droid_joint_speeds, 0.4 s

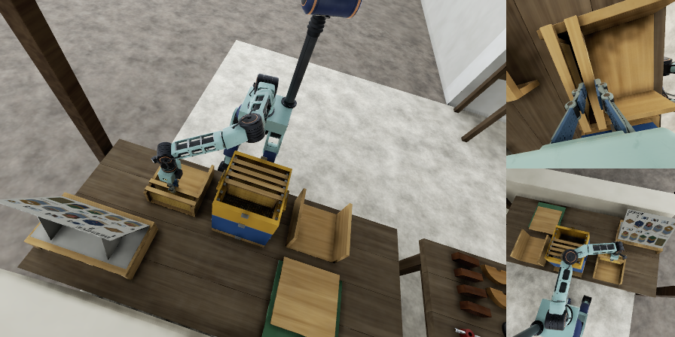R joints -8 77 -68 79 -108 -71 25, 555 -271 124, 0 0 -100, -100 0 0, 21. Torso joints 361. Base. Camera 1046 104 1228, -55 -3 -83, -28 95 15

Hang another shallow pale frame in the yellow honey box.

[-0.04, -0.17, -0.11, 0.01, -0.13, -0.14, 0.03, 1.00, 0.000, 0.000, 0.000, 0.000]
